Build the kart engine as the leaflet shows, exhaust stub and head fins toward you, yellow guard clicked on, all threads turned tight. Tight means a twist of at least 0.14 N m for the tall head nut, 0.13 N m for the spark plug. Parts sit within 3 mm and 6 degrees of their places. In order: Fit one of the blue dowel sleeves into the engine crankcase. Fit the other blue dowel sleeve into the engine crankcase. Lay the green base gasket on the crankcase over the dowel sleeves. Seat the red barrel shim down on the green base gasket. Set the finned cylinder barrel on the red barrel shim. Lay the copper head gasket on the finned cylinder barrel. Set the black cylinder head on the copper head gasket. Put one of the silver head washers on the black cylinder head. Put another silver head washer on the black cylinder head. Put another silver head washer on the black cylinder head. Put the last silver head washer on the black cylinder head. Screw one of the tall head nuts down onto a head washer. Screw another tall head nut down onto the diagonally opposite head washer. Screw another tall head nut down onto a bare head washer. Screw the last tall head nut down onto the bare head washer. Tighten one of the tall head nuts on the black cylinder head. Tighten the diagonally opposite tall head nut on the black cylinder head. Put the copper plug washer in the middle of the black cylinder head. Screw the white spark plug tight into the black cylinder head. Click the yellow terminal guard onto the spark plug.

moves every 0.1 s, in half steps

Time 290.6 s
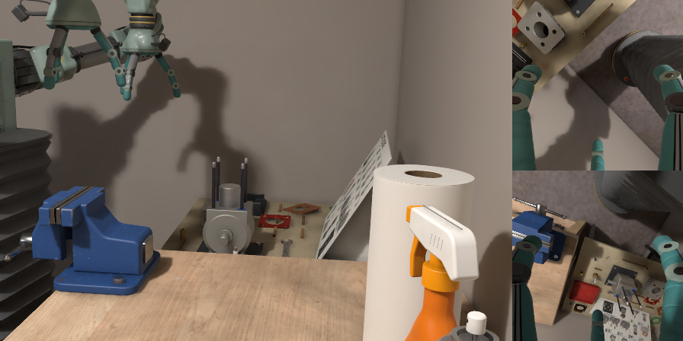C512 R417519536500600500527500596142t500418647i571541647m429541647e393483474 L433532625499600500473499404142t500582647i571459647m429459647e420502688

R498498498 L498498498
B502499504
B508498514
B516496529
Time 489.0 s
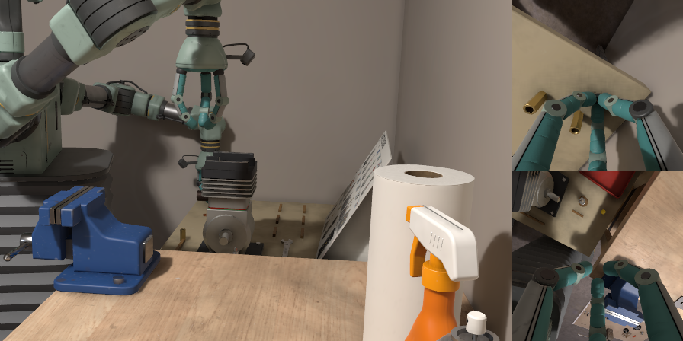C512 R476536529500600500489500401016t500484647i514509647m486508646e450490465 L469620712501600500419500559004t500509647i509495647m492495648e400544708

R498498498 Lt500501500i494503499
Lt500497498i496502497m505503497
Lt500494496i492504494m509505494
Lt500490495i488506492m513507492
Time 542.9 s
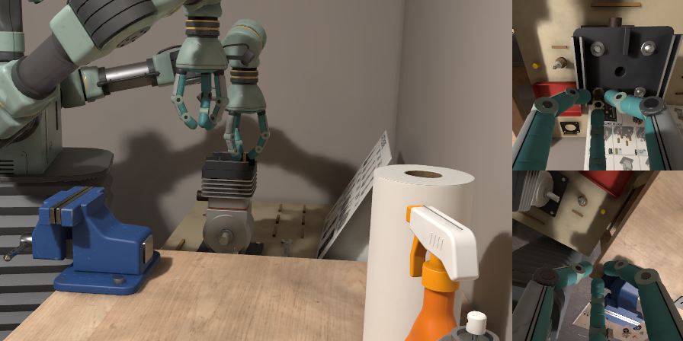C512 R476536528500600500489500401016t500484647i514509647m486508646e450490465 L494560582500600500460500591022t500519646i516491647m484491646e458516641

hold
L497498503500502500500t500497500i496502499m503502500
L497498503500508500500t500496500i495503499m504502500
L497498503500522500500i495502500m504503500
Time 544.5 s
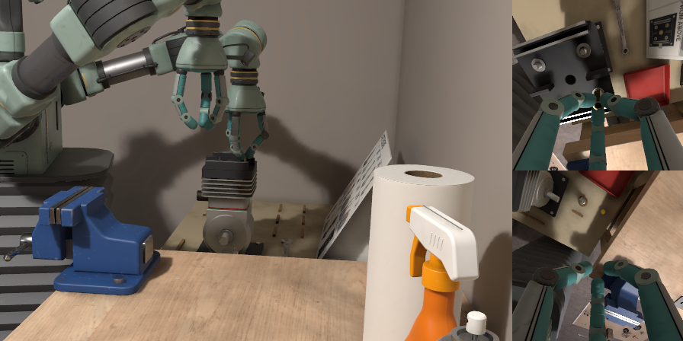C512 R476536529500600500489500401016t500484647i514509647m486508646e450490465 L494560582500600500600500503007t500512645i510495645m490495645e456507642

L496494501502646500500
L496494501500646500500
L496494501500646500500
L496494501500646500500e499492494
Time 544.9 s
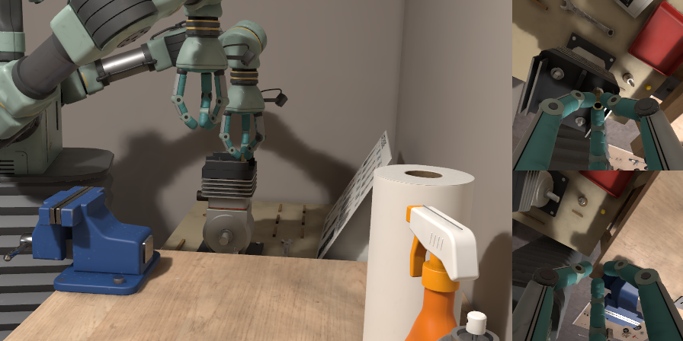C512 R476536529500600500489500401016t500484647i514509647m486508646e450490465 L494560582500600500573500432007t500512645i510495645m490494645e455504641

L496494501500646500500
L496494501500646500500
L496494501500646500500
L496494501502646500500
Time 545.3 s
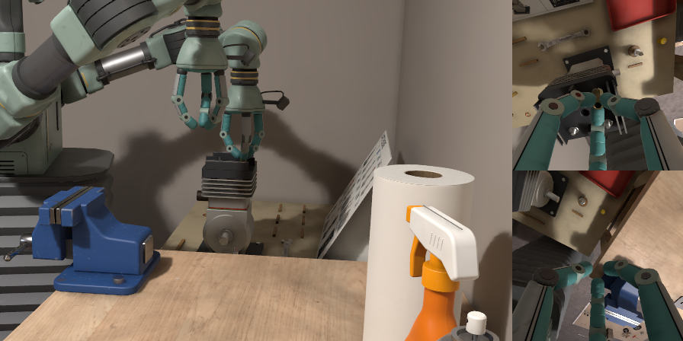C512 R476536529499600500489500401016t500484647i514509647m486508646e450490464 L494561582500600500505500400007t500512645i510495645m490494645e454502641

L496494501502646500500
L496494501502646500500i473514478
L496494501500646502500
L496494501500646502500
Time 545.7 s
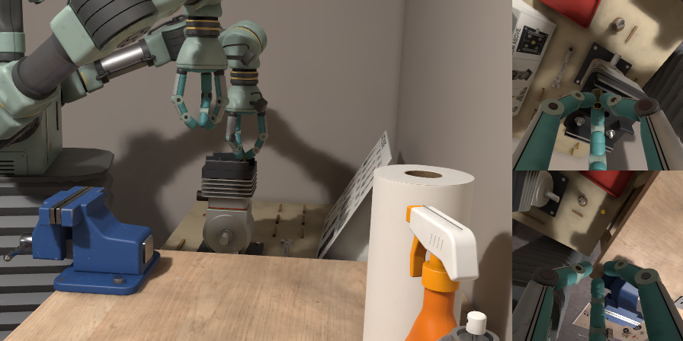C512 R476536528500600500489500401016t500484647i514509647m486508646e450490465 L494561582500600500433500426007t500511645i510494645m490494645e454500640

L496494501500646502500
L496494501500646500500
L496494501500638500500
L497494503500602500500
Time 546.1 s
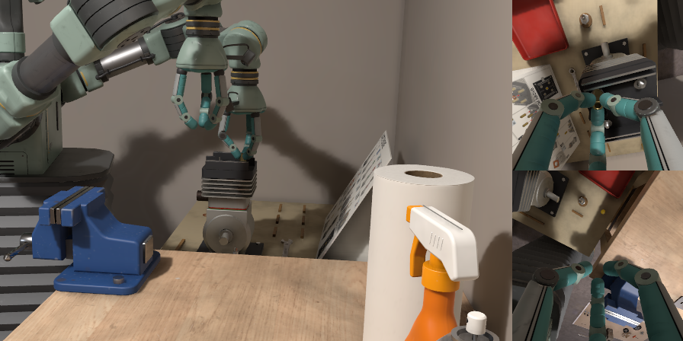C512 R476536529500600500489500401016t500484647i514509647m486508646e450490465 L494561582500600500400500493007t500512645i509494645m490494645e453498640

L497494503500560500500
Lt500481488i476513482m525515481
Lt500486492i481510488m519512487
hold
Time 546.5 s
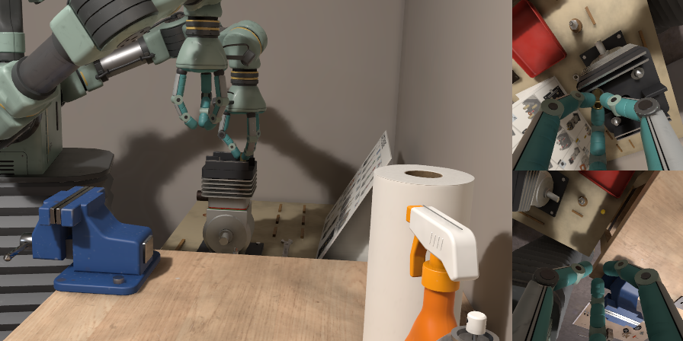C512 R476536528500600500489500401016t500484647i514509647m486508646e450490465 L494560582500600500401500511008t500512645i510494645m490494646e453498639

Lm520512486
L497494503500498500500t500492496i490506494m510506494
L497494503500494500500t500499500i499500500m501500500
L497494503500486500500t500501500i501499500m499499500
L496494501500472500500t500502499i502499499m498499499
L496494501500446500500t500503499m498499499
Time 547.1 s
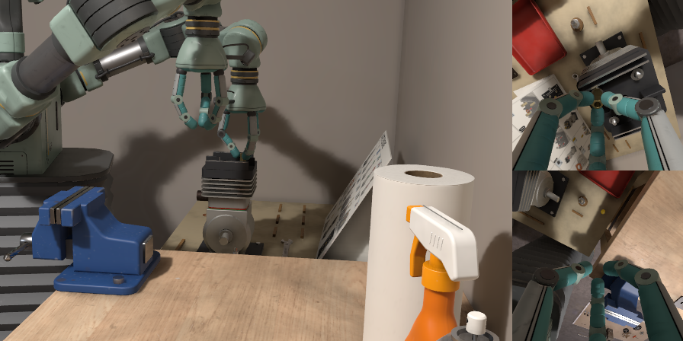C512 R476536528500600500489500401016t500484647i514509647m486508646e450490465 L494560582500600500400500504012t500514645i512493646m488493646e453498639

L496496501500414498500e506514501
L497498503500386498500t500501500i501499500m499500500
L497500503500370498500t500499500
L497498503498364500500
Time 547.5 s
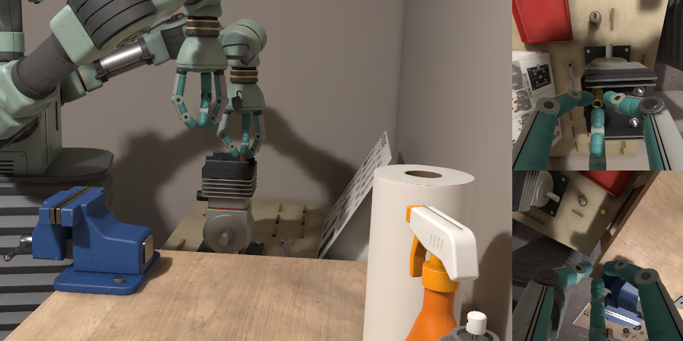C512 R476536529500600500489500401016t500484647i514509647m486508646e450490465 L494560582500600500411500454015t500516645i513492645m487492646e453499640

L497498503498362500500
L498498500498362498500
L498498500500360498500t500501500i501500500m498499500
L496498501500360498500t500503501i502499501m498499501
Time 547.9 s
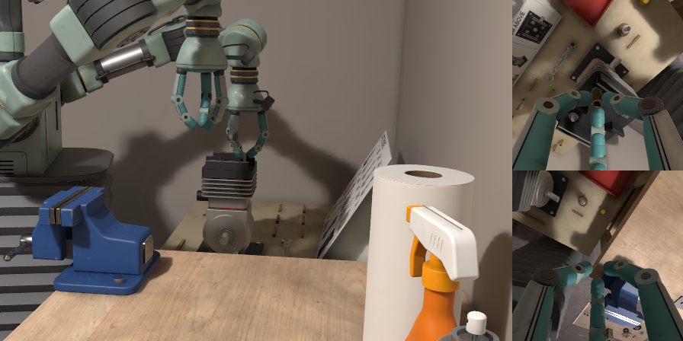C512 R476536529500600500489500401016t500484647i514509647m486508646e450490465 L494560582500600500465500406015t500515645i514492645m486492646e454500640

L497498503500360500500m498498501
L497498503498362500500t500503502i502499501m498499501
L498498502498362500500t500502501
L498496502500384498500
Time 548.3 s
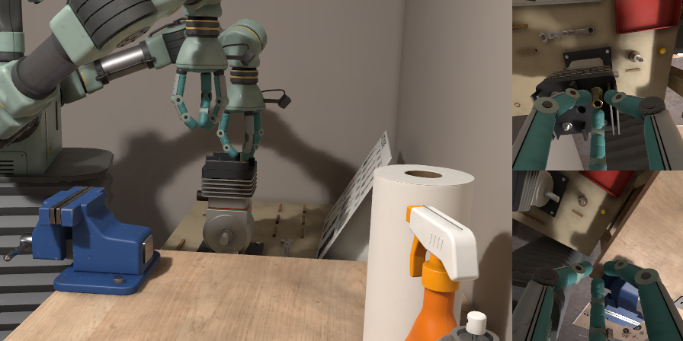C512 R476536528500600500489500401016t500484647i514509647m486508646e450490465 L494560582500600500537500407021t500519646i516491646m484491647e454502641

L496496501500422500500
L496496501
L496498501
hold
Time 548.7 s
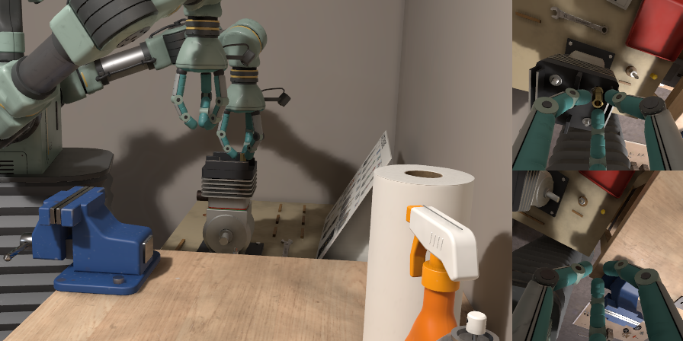C512 R476536529500600500489500401016t500484647i514509647m486508646e450490465 L494560582500600500566500425021t500519646i516491646m484491647e455502641

hold
Lt500498500i499501500m502501500
Lt500495498i494503497m506503497
Lt500498500i499501500m502501500
Lt500495498i493504497m508504497
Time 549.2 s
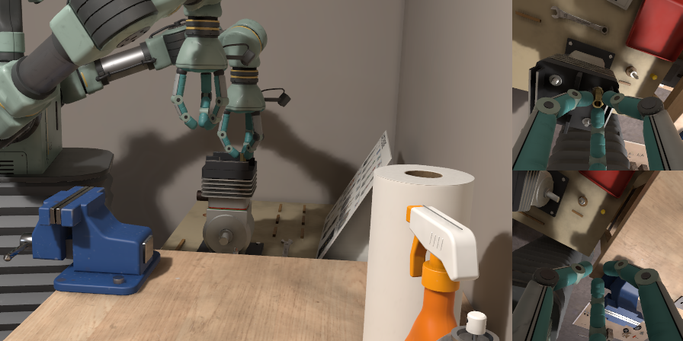C512 R476536529500600500489500401016t500484647i514509647m486508646e450490465 L494560582500600500566500425014t500516645i513493645m487493645e455503641

Lt500490495i487508493m513508492
L498502502t500488494i485509491m515509490
L498506500t500504502i504498502m495497502
L498506500t500505503i505497503m494496503
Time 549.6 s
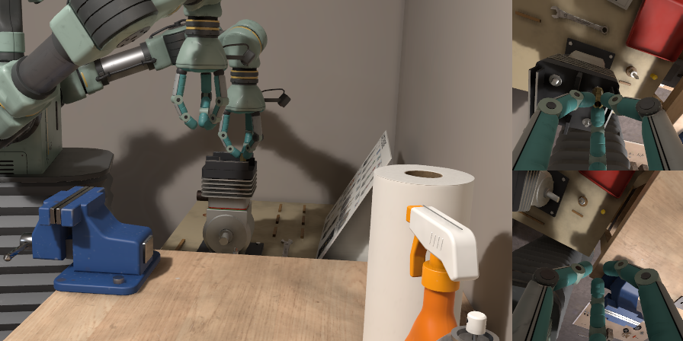C512 R476536529500600500489500401016t500484647i514509647m486508646e450490465 L494560582500600500566500425010t500513645i511494645m490494644e455503641

Lt500505503i505497503m494496503
Lt500502501m497498502
Lt500501500i500499500m500501500
Li499500499
Lm501501499
Lt500501501
Lt500497501i497502500m504502500
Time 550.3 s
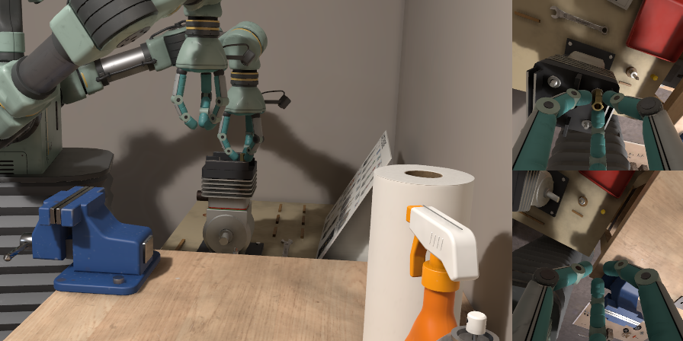C512 R476536529500600500489500401016t500484647i514509647m486508646e450490465 L494561582500600500566500425017t500516646i515492646m485492646e455503641

Lt500496500i496502500m504502500
Lt500496500i496502500m504502500
Lt500495498i495503497m506503497
L497498503t500488494i485509491m515508491
Lt500482489i478513484m521512484
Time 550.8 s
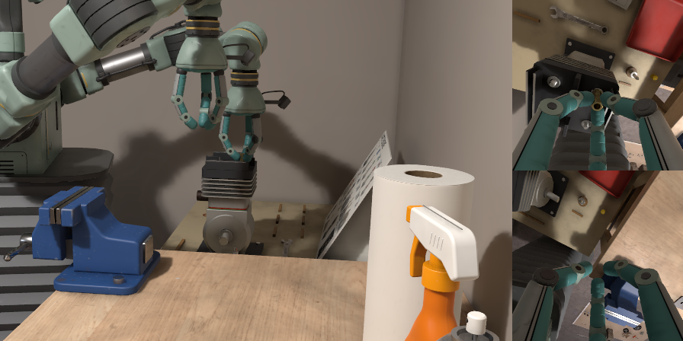C512 R476536528500600500489500401016t500484647i514509647m486508646e450490465 L494561582500600500566500425009t500512646i511493646m490494646e455503641

Lt500484491i481511487m519511487
Lt500489494i485508491m513508492
Lt500488493m514509491
Li485508490
hold
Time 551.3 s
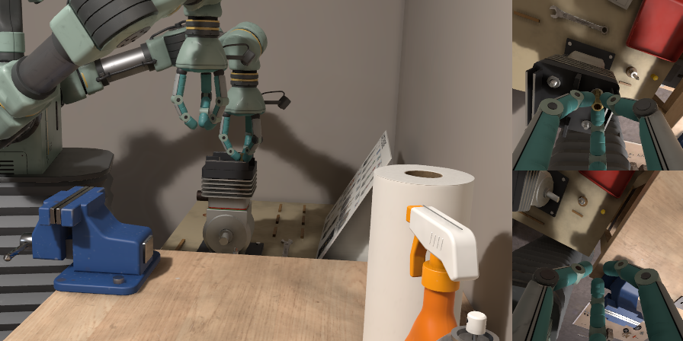C512 R476536528500600500489500401016t500484647i514509647m486508646e450490465 L494561582500600500566500425008t500512646i511494646m490494645e455503641

L497496503500502498500
L497496503500506498500t500486493i483509490m516509490
L497496503500516500500t500486492i483509489m516510489e503508497
L497496503500526500500
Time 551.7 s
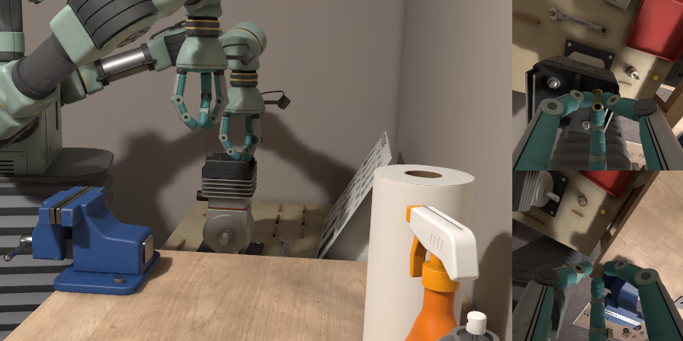C512 R476536528500600500489500401016t500484647i514509647m486508646e450490465 L494561582500600500564500423008t500512646i511494645m490495645e455503641

L497496503500542500500
L497496503500556500500m516509489
L497496503502566500500
L496496501502572500500t500485491i483512488m519509488
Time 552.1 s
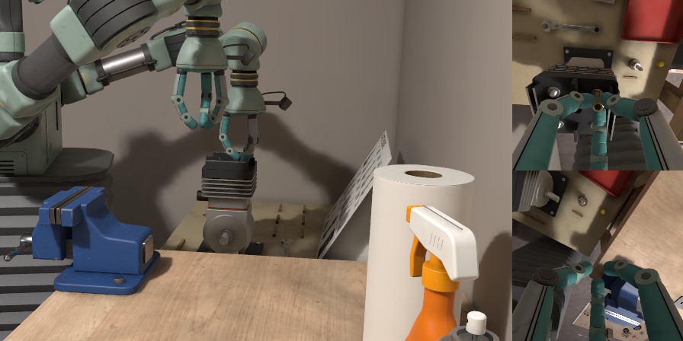C512 R476536529500600500489500401016t500484647i514509647m486508646e450490465 L494561582500600500542500409008t500512646i509493645m489496645e455503641

L496496501500574500500t500482490i482514486m522509485
L496496501500574500500t500484491i484514488m521508487
L497496503500574500500t500486492i486513489m519507488
L497496503500574500500t500485491i485514488m520507487
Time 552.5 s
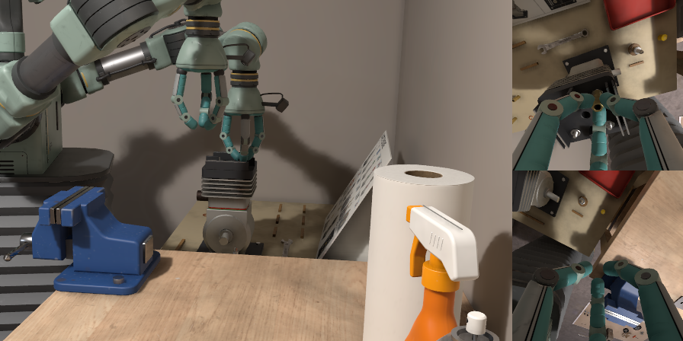C512 R476536529500600500489500401016t500484647i514509647m486508646e450490465 L494561582500600500504500400008t500511646i509492645m489496645e454502641

L497496503500574500500t500483490i482515486m523508485
L497496503500574500500t500480488i480517483m526510482
L497496503500572500500t500479487i479518482m527510481
L497496503500572500500i480519482
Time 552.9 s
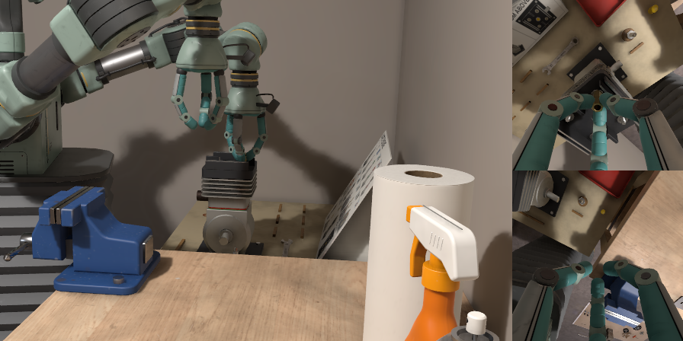C512 R476536528500600500489500401016t500484647i514509647m486508646e450490465 L495562582500600500466500406007t500511645i508492645m488497645e454501641

L497496503502574500500m528509481
L495496503502570500500
L495496503500552500500i482520483m528507481
L495496503500530500500
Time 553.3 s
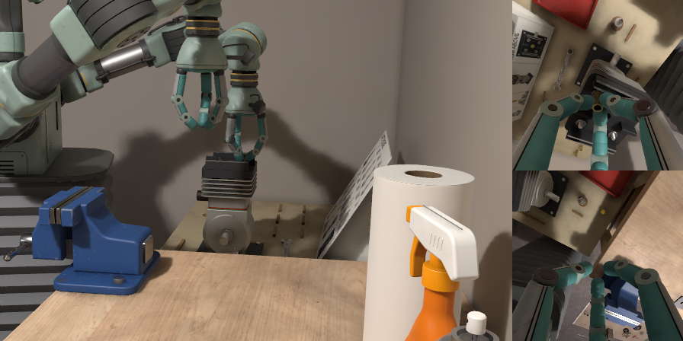C512 R476536528500600500489500401016t500484647i514509647m486508646e450490465 L494562582500600500434500425007t500511645i507491645m488497645e454500640

hold
Lt499480488i483522483m529506481
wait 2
Lt500489495i490510493m515505492
Lt500499500i499500500m501500500
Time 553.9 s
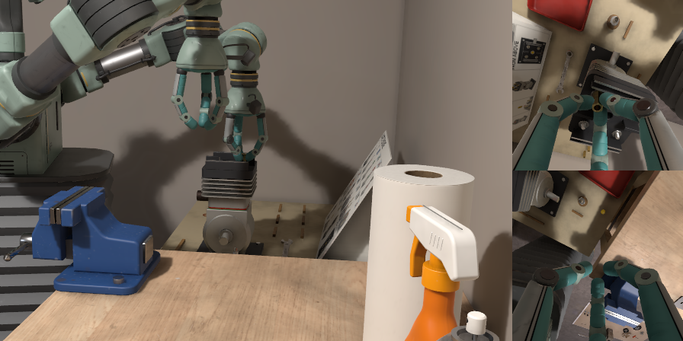C512 R476536528500600500489500401016t500484647i514509647m486508646e450490465 L494561582500600500430500428008t500512646i507491645m488498645e454500640

Lt500501500i501500500m499499500
L497496503t500504500i503499500m497498500
L498498502500500500500t500504500i503499500m496498500
Lt500506500i505499500m495496501
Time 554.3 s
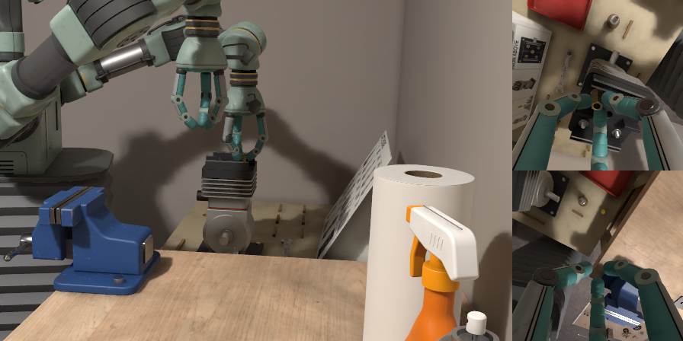C512 R476536529500600500489500401016t500484647i514509647m486508646e450490465 L494561582500600500430500428014t500515646i511489645m486496645e454500640

Lt500505500i507499500m496495501
Li506500501m498495501
Lt500504501
hold
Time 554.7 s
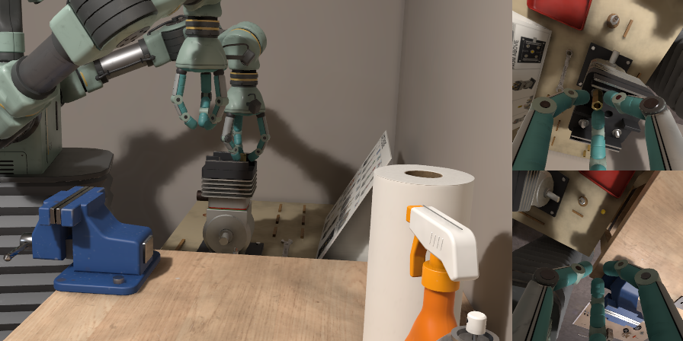C512 R476536529500600500489500401016t500484647i514509647m486508646e450490465 L494561582500600500430500429022t500518645i517489646m483491646e454500640

L498496500
L498492500m499499500
L498488500
L497482503
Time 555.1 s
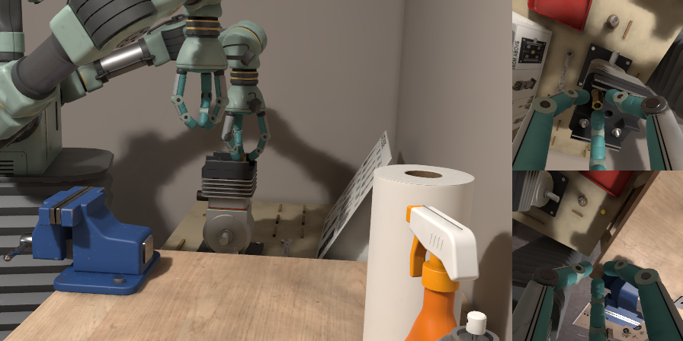C512 R476536528500600500489500401016t500484647i514509647m486508646e450490465 L494560582500600500430500429025t500520646i517489646m482490646e454499640

L497476503
L497468503
L496470501
hold
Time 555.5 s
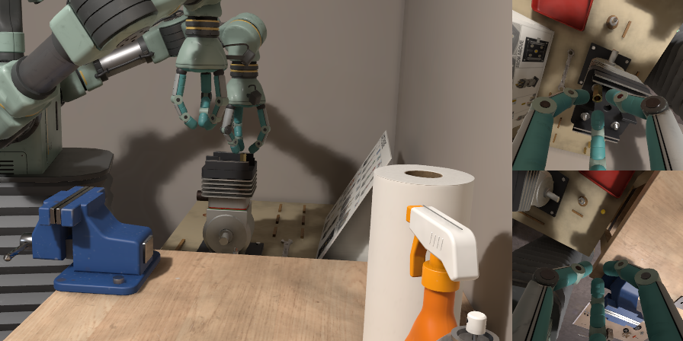C512 R476536529500600500489500401016t500484647i514509647m486508646e450490465 L494556582500600500430500429025t500520646i517489646m482490646e453497640

hold
hold
hold
L497498525500498500500
L499498549500496500500
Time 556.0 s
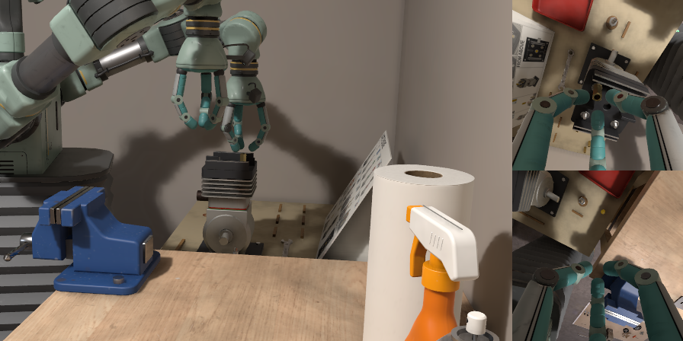C512 R476536528500600500489500401016t500484647i514509647m486508646e450490465 L494556582500600500430500429025t500520646i517489646m482490646e452496640

L501496588500490500500
L501496616500486500500
L501496643500484500500
L500498658500482500500
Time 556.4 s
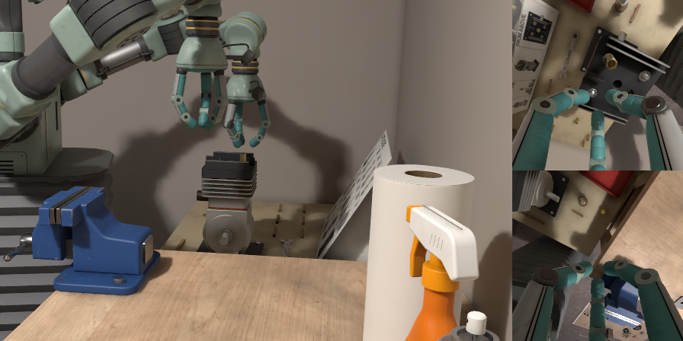C512 R476536529500600500489500401016t500484647i514509647m486508646e450490465 L495555598500600500435500424025t500520646i517489646m482490646e449496652

L499498664500482500500
L500500666500482500500
L500504668500480500500
L502512666500480500500
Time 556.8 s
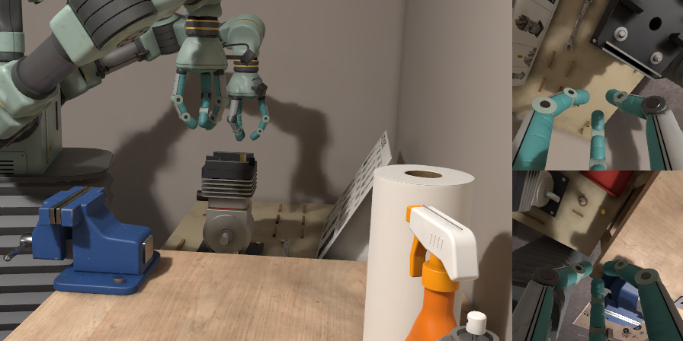C512 R476536529500600500489500401016t500484647i514509647m486508646e450490465 L495556623500600500442500418025t500520646i517489646m482490646e440497669

L501526664500480500500
L500544658500480500500
L500568648500478500500
L500592631502478500500
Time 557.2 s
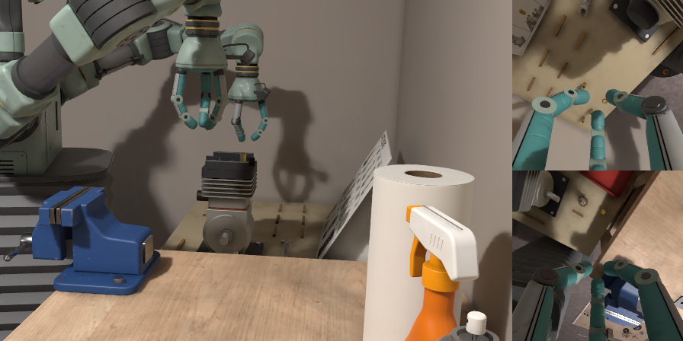C512 R476536529500600500489500401016t500484647i514509647m486508646e450490465 L496562648500600499452499412025t500520646i517489646m482490646e433502681

L499614609502478500500
L499632588502480500500
L499642570500482500500
L500644555500482500500
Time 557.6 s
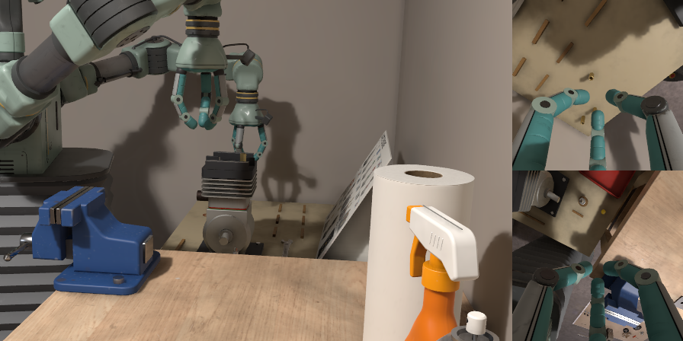C512 R476536529500600500489500401016t500484647i514509647m486508646e450490465 L496581664500600500462500408025t500520646i517489646m482490646e430514689

L499642543500482500500
L499632531500484500500
L498612519500486500500
L498586511
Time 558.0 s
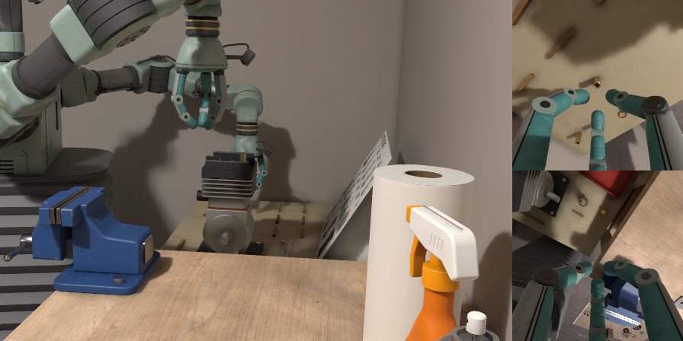C512 R476536529500600500489500401016t500484647i514509647m486508646e450490465 L496603670499600499470499404025t500520646i517489646m482490646e431526691

L497552503502494498500
hold
L498506498
hold
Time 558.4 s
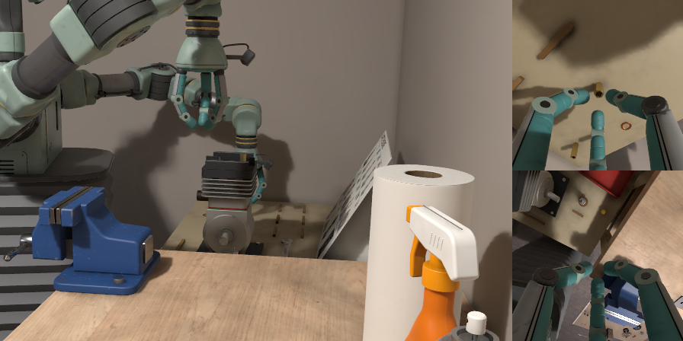C512 R476536529500600500489500401016t500484647i514509647m486508646e450490465 L496610671500600500473500404025t500520646i517489646m482490646e431530691

hold
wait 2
L497496497
L499496494
hold
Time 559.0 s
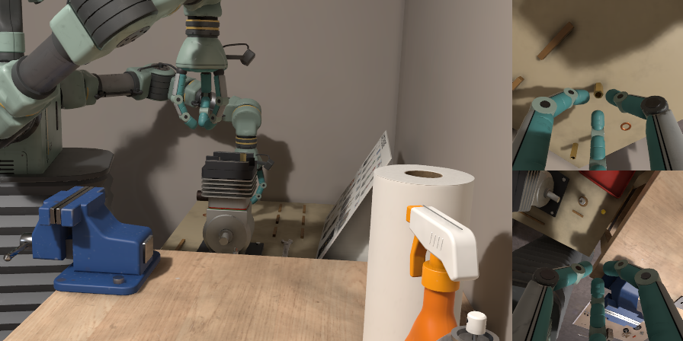C512 R476536529500600500489500401016t500484647i514509647m486508646e450490465 L496610670500600500473500404025t500520646i517489646m482490646e431530691

hold
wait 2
L498508500500494500500i501500500
L496520499500488500500
L496530499
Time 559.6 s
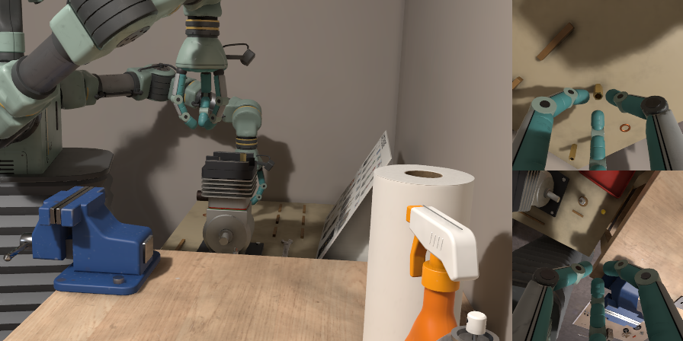C512 R476536529500600500489500401016t500484647i514509647m486508646e450490465 L496611670500600500475500403025t500520646i518489646m482490646e431531690

L498530498500492500500
L498526500
L498520500
L498512498
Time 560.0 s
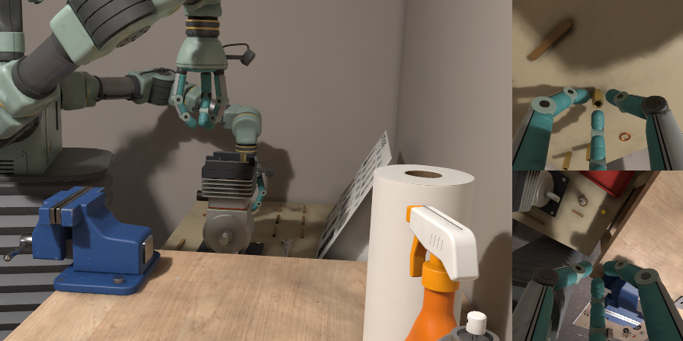C512 R476536529500600500489500401016t500484647i514509647m486508646e450490465 L496615670500600500479500402025t500520646i518489646m482490646e432533690

hold
L498500498
hold
hold
Lt500496500i494504500m504502500
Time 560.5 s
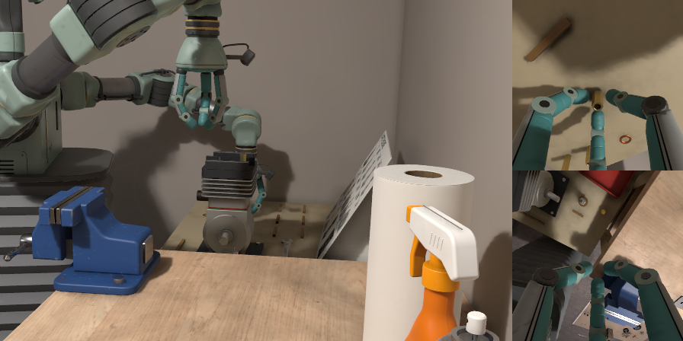C512 R476536529500600500489500401016t500484647i514509647m486508646e450490465 L496616670500600500478500402025t500520646i518489646m482490646e432534690

Li492505500
Lt500496500i496502500
Lt500496500i496502500m504502500
Lt500496500m504502500
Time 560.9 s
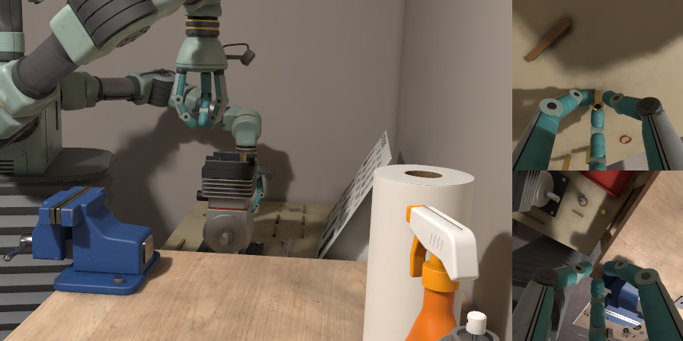C512 R476536529500600500489500401016t500484647i514509647m486508646e450490465 L496616670500600500478500402013t500515646i512493647m487492646e432534690

Lt500496500m504502500
Lt500494497i491505495m508505495
Lt500486492i481511487m518511488
Lt500482489i476514482m523513483
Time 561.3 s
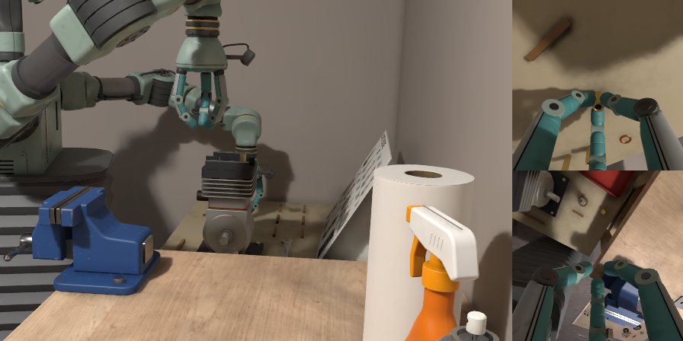C512 R476536529500600500489500401016t500484647i514509647m486508646e450490465 L496616670500600500478500402008t500512645i509494646m489494646e432534690

Lt500484490i478513484m521512485
hold
Lt500483490i478513483m522513484
Li476514482m523513483
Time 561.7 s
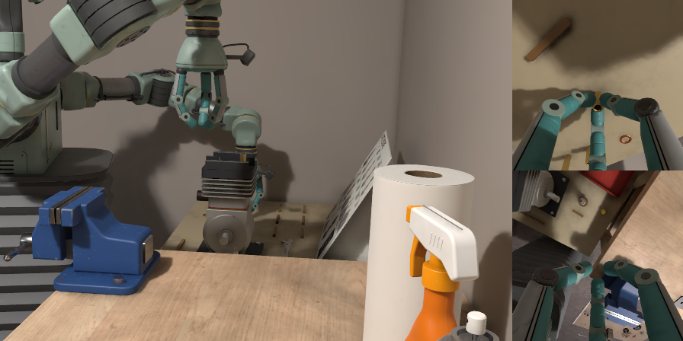C512 R476536529500600500489500401016t500484647i514509647m486508646e450490465 L496616670500600500478500402007t500512645i509495645m489494645e432534690

Lt500482489i475514481m524514482
L498494498t500481489
L498478498
L497456497500494500500
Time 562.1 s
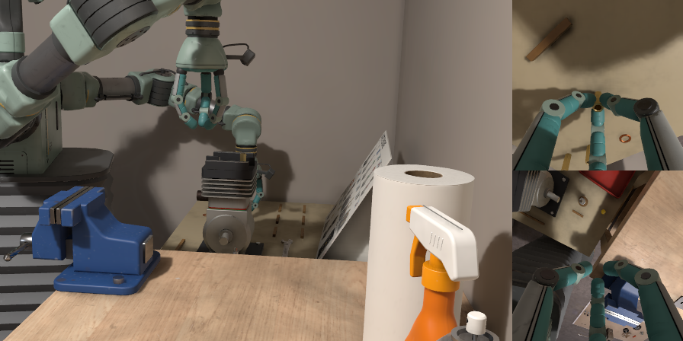C512 R476536529500600500489500401016t500484647i514509647m486508646e450490465 L496615670500600500478500402007t500511645i509494645m489494645e432534690

L495426487500472500500
L492406473500446500500
L489396459500418500500
L487398450500398500500
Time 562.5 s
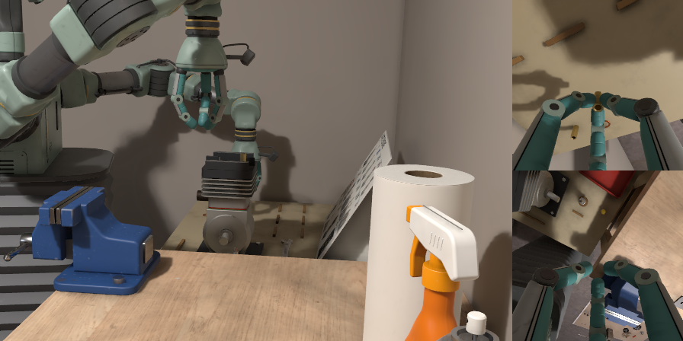C512 R476536529500600500489500401016t500484647i514509647m486508646e450490465 L495602666500600500507500400007t500511645i509494645m489494645e431527691

L486402444500386500500
L485404440500382500500
L485406440500380500500
L485406440500380500500e509472486
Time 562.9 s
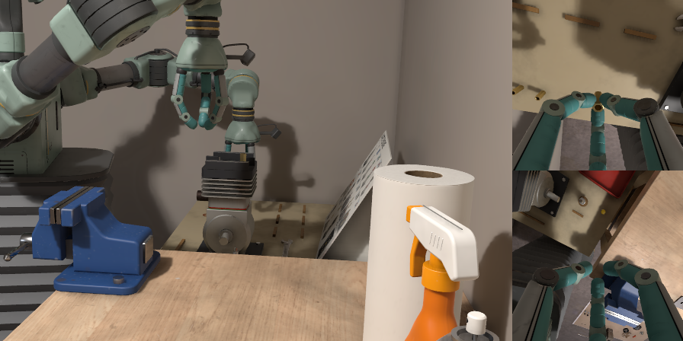C512 R476536529500600500489500401016t500484647i514509647m486508646e450490465 L493587657500600500564500423007t500511645i509494645m489494645e431521690

L485406440500380500500e511472483
L483408440500380500500
L484412438500380500500
L482418436500378500500
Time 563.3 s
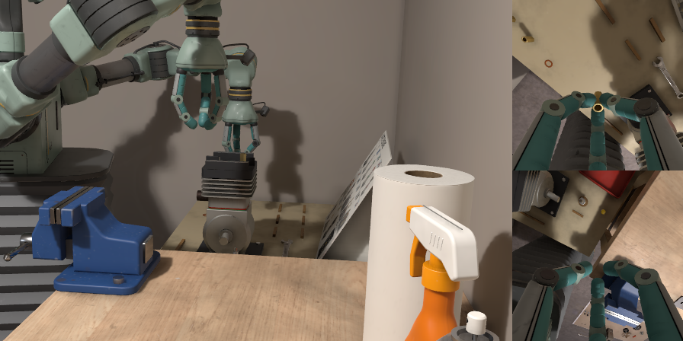C512 R476536529500600500489500401016t500484647i514509647m486508646e450490465 L491574648500600500597500477007t500511645i509494645m489494645e432516687

L483424434500378500500
L483430430500378500500
L482438426500380498500t500482489i476515481m524513482
L481446422500380500500
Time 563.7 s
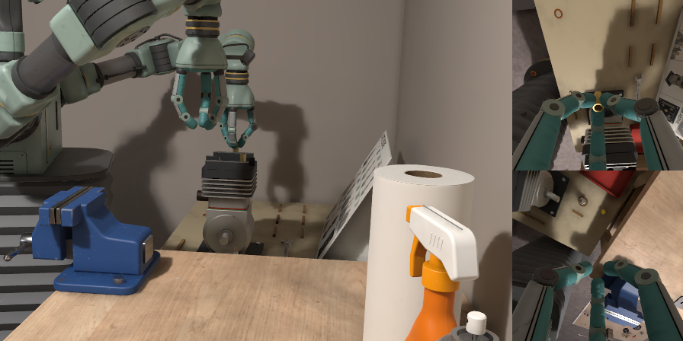C512 R476536529500600500489500401016t500484647i514509647m486508646e450490465 L489563637500600500591500540007t500512645i509495645m490494645e435512683

L478452421500380498500
L478458417500380500500
L477466413500380500500
L478474411498378500500
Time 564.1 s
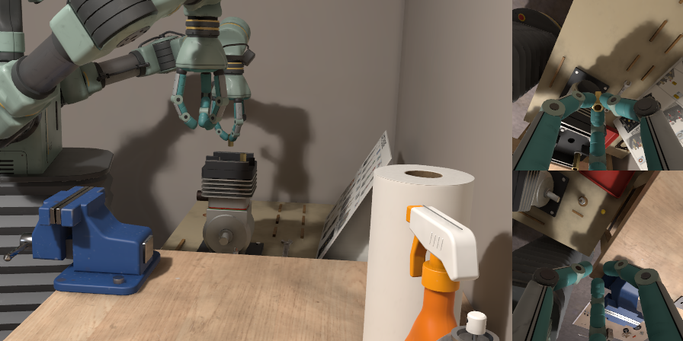C512 R476536529500600500489500401016t500484647i514509647m486508646e450490465 L486557624500600500549500587007t500512645i509495645m490494645e440510677

L477482407498378498500
L477490405498380498500
L475496405500384498500
L476500409500392500500
